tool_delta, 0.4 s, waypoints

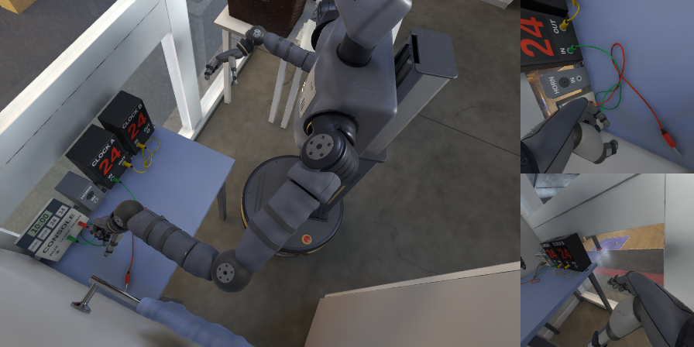R -70 962 845, -17 58 -80, -98 0 20, 96, tips 15 -12 123, 21 106 124, 4 106 125, -13 107 122, -28 104 102. L -378 960 174, -39 63 -67, 46 -50 -74, 15, tips 15 -26 124, 15 -68 125, 6 -43 74, -10 -40 66, -21 -39 59. Base. Camera 1052, 8 91 41, 100 -9 0

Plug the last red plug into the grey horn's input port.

Rt500500500 L520529520487519453500t500500500i500501500m500500500r500500499l500500500 B500500500
